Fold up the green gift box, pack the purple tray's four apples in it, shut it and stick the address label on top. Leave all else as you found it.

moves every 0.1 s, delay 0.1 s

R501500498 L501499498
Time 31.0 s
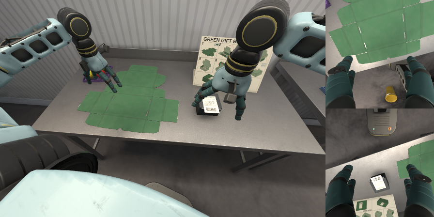C553 R540576315500600500408500539112t519434631i519566631m481566631r481434631e598532265 L435590356500600500592500461112t519566631i519434631m481434631r481566631e386548298 E523553

B500502500
B500508501
R500499499 B500517503
B500525505
B501533506
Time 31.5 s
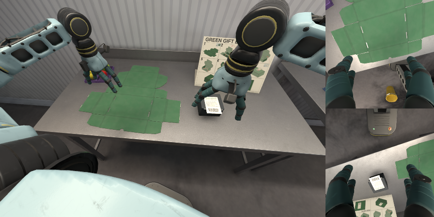C553 R540576315500600500408500539112t519434631i519566631m481566631r481434631e597532266 L434589356500600500592500461112t519566631i519434631m481434631r481566631e385548299 E523553

B501540507
L498500500 B501546508
B500551509
B500556510
B500559511
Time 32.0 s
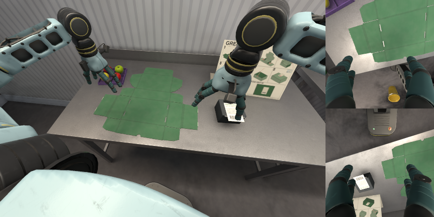C553 R540576315500600500408500539112t519434631i519566631m481566631r481434631e600532264 L434589356500600500592500461112t519566631i519434631m481434631r481566631e389548297 E523553

B501561511
B501562511
B501562511
B500560511
B500558510
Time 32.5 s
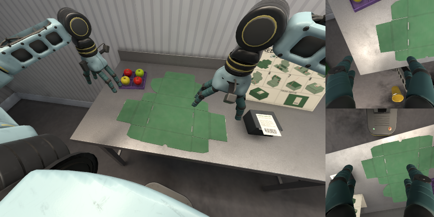C553 R540576315500600500408500539112t519434631i519566631m481566631r481434631e601532263 L435590356500600500592500461112t519566631i519434631m481434631r481566631e390548297 E523553

B500554509
B501549508
B501544508
B501537507
B500530506
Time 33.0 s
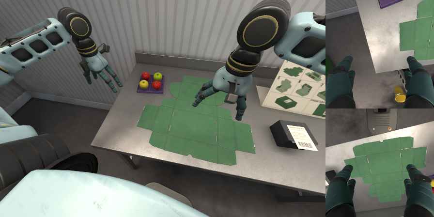C553 R541576314500600500408500539112t519434631i519566631m481566631r481434631e599532264 L435590356500600500592500461112t519566631i519434631m481434631r481566631e387547298 E523553

B500522504
B500514502
hold
hold
hold
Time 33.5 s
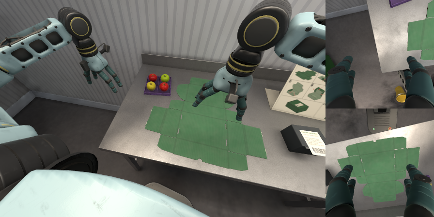C553 R541576314500600500408500539112t519434631i519566631m481566631r481434631e599532265 L435590356500600500592500461112t519566631i519434631m481434631r481566631e387547298 E523553

hold
hold
hold
hold
hold
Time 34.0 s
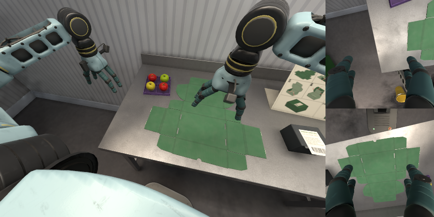C553 R540576315500600500408500539112t519434631i519566631m481566631r481434631e598532265 L435590356500600500592500461112t519566631i519434631m481434631r481566631e387548298 E523553

hold
R501502498 L501501498
R500508499e499509501 L500508499e501508501
R500516499e499517501 L500516499e501517501
R500521499e499523501 L500521499e501522501
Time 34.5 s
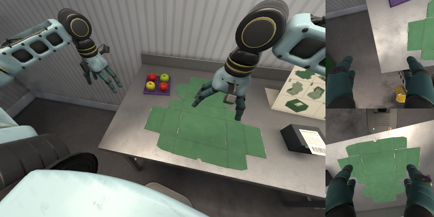C553 R540577315500600500408500539112t519434631i519566631m481566631r481434631e598531265 L435590356500600500592500461112t519566631i519434631m481434631r481566631e386547298 E523553

R501518499e499520500 L501518499e501519501
R501511498
L500503498
hold
L500500498
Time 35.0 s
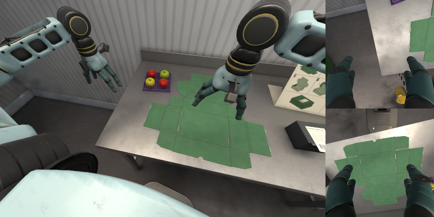C553 R540576315500600500408500539112t519434631i519566631m481566631r481434631e598531265 L435589356500600500592500461112t519566631i519434631m481434631r481566631e386547298 E523553

hold
hold
E498500
E481501
E454502
E427504
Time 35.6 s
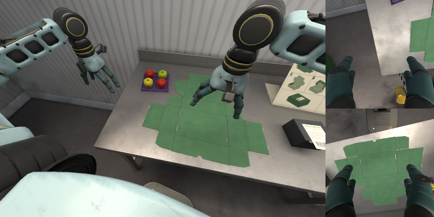C553 R537576316500600500407500536112t519434631i519566631m481566631r481434631e597531269 L430589354500600500593500464112t519566631i519434631m481434631r481566631e384547294 E521553

E417504
E429504
hold
hold
hold
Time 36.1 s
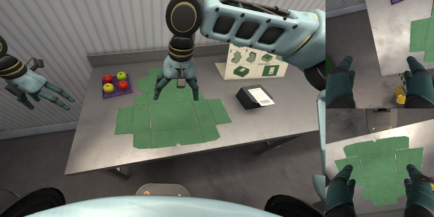C554 R508576325500600500400500502112t519434631i519566631m481566631r481434631e580531301 L394589324500600500600500498112t519566631i519434631m481434631r481566631e371547252 E501554

hold
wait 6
Le500501501
Le500501501
Re499501501 Le500506503
hold
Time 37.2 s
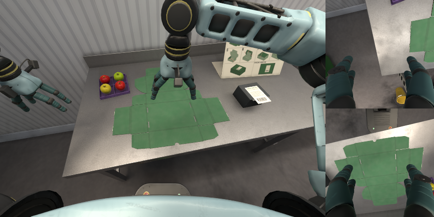C554 R506575325500600500400500501112t519434631i519566631m481566631r481434631e579531302 L393589323500600500600500500112t519566631i519434631m481434631r481566631e371547251 E500554

hold
hold
Le500499501
Le500498501
Le500499501
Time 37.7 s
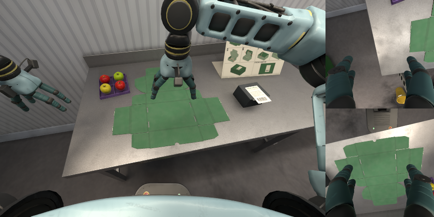C554 R506575325500600500400500501112t519434631i519566631m481566631r481434631e579531302 L393588323500600500600500500112t519566631i519434631m481434631r481566631e371548251 E500554

Le500499501
Le500500501
Le500500501
Le500500501
R497498500501499502500t500504500i500496500m500496500r500504500 L503498503502501499500t500495500i500505500m500505500r500495500e500500501
R468493506505495518500t500512500i500488500m500488500r500512500 L514493529517508494500t500488500i500512500m500512500r500488500e500499501
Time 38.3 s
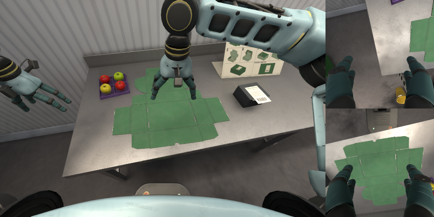C554 R506576325500600500400500501112t519434631i519566631m481566631r481434631e579531302 L393589323500600500600500500112t519566631i519434631m481434631r481566631e371548251 E500554

R433486513510490538500t500512500 L527485560536517489500t500488500i500512500m500512500r500488500e500499500
R411470518516486552500t500511500i500489500m500489500r500511500 L535470581551522487500t500489500i500511500m500511500r500489500e499500499
R406453519520485558500t500511500i500490500m500490500r500511500 L537455586558524489500t500489500i500511500m500511500r500489500e499501498
R415433517523486559500t500511500i500489500m500489500r500511500 L534437578562522492500t500489500i500511500m500511500r500489500e499502496
R427418515525488560500t500511500i500490500m500490500r500510500 L530423567564519495500t500489500i500511500m500511500r500489500e499502496
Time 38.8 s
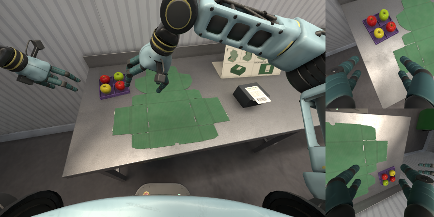C554 R478567331450586511414452483084t519451631i519551632m481551632r481449632e577538304 L404580348519587545596493474084t519549631i519449631m481449631r481551631e371548251 E500554

R445404511528491560500t500511500i500490500m500490500r500510500 L523410552566515498500t500489500i500511500m500511500r500489500e499502494
R462396507529494560500t500511500i500489500m500489500r500511500 L517401538566512500500t500489500i500511500m500511500r500489500e499502496
R483390503530497560500t500512500i500489500m500489500r500511500 L510395520567507501500t500488500i500511500m500511500r500489500e499502495
R501388499530500559500t500512499i500489499m500489499r500511499 L503392504567502502500t500488500i500512500m500512500r500488500e499502498
R522391493530503559500t500513499i500488499m500488499r500512499 L497391484567497502500t500487500i500512500m500512500r500488500e499502497
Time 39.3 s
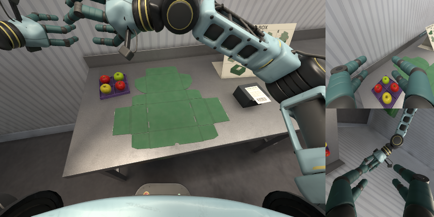C554 R453525337403510521480418446051t519468632i519536632m481536632r481465632e575549306 L413541372537516591588525460050t519531631i519465632m481465632r481535632e371548250 E500554

R539403489530506557500t500513500i500487500m500487500r500513500 L491397468566493502500t500487500i500513500m500513500r500487500e499501499
R550452493535512543500t500511500i500488500m500488500r500512500 L487428462558489509500t500494499i500513499m500513499r500487499e499501497
R551506498539520525500t500505500i500488500m500488500r500512500 L493466462547488519500t500494499i500506499m500506499r500494499e499503495
R536529499530518511500t500503499i500495499m500495499r500505499 L501491472530491519500t500496500i500506500m500506500r500494500e499503495
R519522498517510505500t500512496i500484494m500484494r500516494 L505500485515496512500t500498500i500504499m500504499r500496499
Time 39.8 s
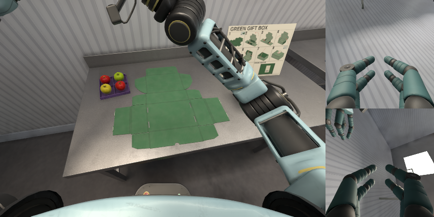C554 R470495335425436515514462409015t519486631i519517631m481517631r481484631e573574303 L410503360535439572582557509016t519515631i519483631m481483631r481517631e371550248 E500554

Rt500502500i500496499m500496499r500504499 Lt500490496i500517493m500517493r500483493
R501502498t500507497i500486495m500486495r500513495 Lt500497499i500505499m500505499r500495499
Rt500494502i500504503m500504503r500496503 Lt500491497i500512495m500512495r500488495
Lt500505502i500494503m500494503r500506503
hold
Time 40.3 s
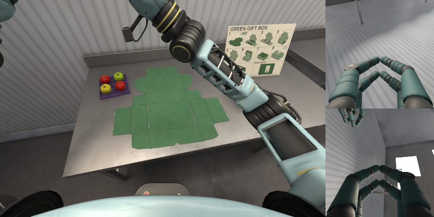C554 R472499335428432513511471405000t519492629i519507628m481507628r481493628e573575302 L410504358537436567578561515000t519508629i519493628m481493628r481507628e371550247 E500554

Rr500497501
hold
hold
R501499498 L501498498
R502499497 L502498497
hold
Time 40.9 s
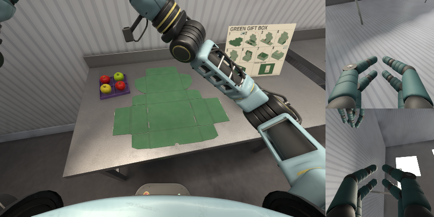C554 R472499335428432513511471405010t519487631i519513631m481513631r481487631e573575302 L411504358538436567578561515010t519513631i519487631m481487631r481513631e370550248 E500554

hold
hold
hold
R519520497515510499500 L508519491507494518500
R537540495529520498500 L515539483514489536500
